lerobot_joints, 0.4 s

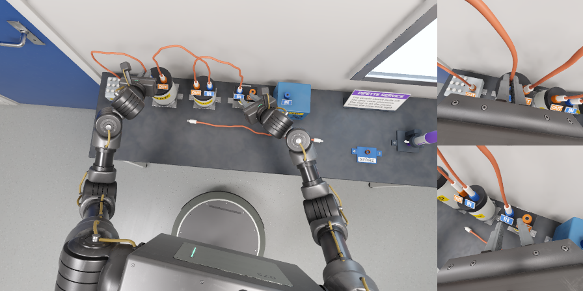R joints 29 3 -33 78 -34 -46 29, 621 26 164, 53 50 -68, 69 -72 0, 30. L joints 12 24 4 104 -35 -63 48, 611 395 233, 75 10 -66, 14 -99 0, 6. Torso joints 888. Base. Camera 258 53 1186, 16 4 -99, 22 -98 0
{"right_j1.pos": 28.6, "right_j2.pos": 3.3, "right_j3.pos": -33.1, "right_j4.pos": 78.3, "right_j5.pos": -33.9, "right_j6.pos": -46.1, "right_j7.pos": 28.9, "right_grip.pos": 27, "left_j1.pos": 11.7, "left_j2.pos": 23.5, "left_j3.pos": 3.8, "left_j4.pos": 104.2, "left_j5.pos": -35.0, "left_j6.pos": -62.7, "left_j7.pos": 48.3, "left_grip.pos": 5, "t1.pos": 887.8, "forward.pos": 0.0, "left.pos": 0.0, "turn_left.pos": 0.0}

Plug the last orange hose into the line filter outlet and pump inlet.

{"right_j1.pos": 28.6, "right_j2.pos": 3.3, "right_j3.pos": -33.1, "right_j4.pos": 78.2, "right_j5.pos": -33.8, "right_j6.pos": -46.0, "right_j7.pos": 28.8, "right_grip.pos": 27, "left_j1.pos": 11.8, "left_j2.pos": 23.6, "left_j3.pos": 3.7, "left_j4.pos": 104.4, "left_j5.pos": -34.5, "left_j6.pos": -62.6, "left_j7.pos": 48.1, "left_grip.pos": 0, "t1.pos": 888.5, "forward.pos": 0.1, "left.pos": 0.0, "turn_left.pos": 0.0}
